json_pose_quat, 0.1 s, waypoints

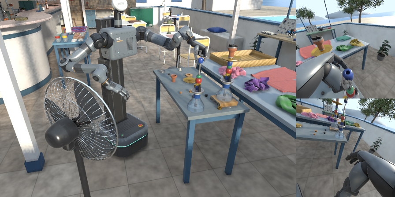R 407 -291 832, -15 32 -94, 91 42 0, 96, tips 17 -17 120, 30 110 121, 6 111 122, -18 111 119. L 774 137 1084, 33 -36 -87, -71 -71 2, 17, tips 17 -24 124, 25 -69 124, 6 -45 64, -14 -43 56. Base. Camera 1525 -1078 1492, -65 62 -45, 69 72 -1
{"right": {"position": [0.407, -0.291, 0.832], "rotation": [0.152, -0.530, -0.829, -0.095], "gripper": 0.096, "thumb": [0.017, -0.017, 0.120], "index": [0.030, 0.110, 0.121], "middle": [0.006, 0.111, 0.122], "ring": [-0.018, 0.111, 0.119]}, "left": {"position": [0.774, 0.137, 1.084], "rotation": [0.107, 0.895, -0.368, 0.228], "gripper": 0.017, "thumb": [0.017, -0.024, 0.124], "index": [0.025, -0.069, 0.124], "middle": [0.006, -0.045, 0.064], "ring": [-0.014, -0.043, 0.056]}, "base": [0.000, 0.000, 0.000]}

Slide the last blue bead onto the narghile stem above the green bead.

{"right": {"position": [0.406, -0.290, 0.832], "ring": [-0.018, 0.110, 0.119]}, "left": {"position": [0.774, 0.138, 1.057], "rotation": [0.102, 0.893, -0.369, 0.237], "gripper": 0.002, "thumb": [0.020, -0.036, 0.121], "index": [0.025, -0.056, 0.121], "ring": [-0.013, -0.042, 0.056]}}
